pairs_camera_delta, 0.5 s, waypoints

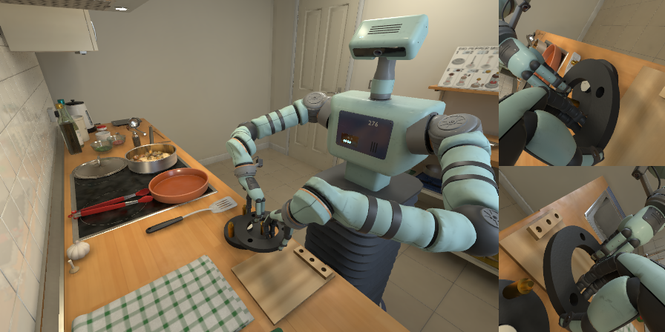R 8 144 684, -15 92 35, 50 38 -78, 26, tips 13 20 104, 18 58 105, 3 59 105. L 68 191 592, -14 92 36, 50 38 -78, 26, tips 12 -21 104, 17 -58 105, 3 -60 105. Base. Camera 1437, -1 -90 -44

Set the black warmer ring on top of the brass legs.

R: position x=-26 y=-42 z=+89 rotation rx=+0.0 ry=+14.4 rz=+6.7 grip=-15 thumb thumb_x=+3 thumb_y=+28 thumb_z=-10 index index_x=-1 index_y=-18 index_z=-6 middle middle_x=+0 middle_y=-10 middle_z=-3 | L: position x=-57 y=-36 z=+77 rotation rx=-0.1 ry=+14.2 rz=+6.8 grip=-15 thumb thumb_x=+3 thumb_y=-28 thumb_z=-11 index index_x=+0 index_y=+18 index_z=-6 middle middle_x=+0 middle_y=+11 middle_z=-4 | base forward=+0 left=+0 turn_left=+0.0
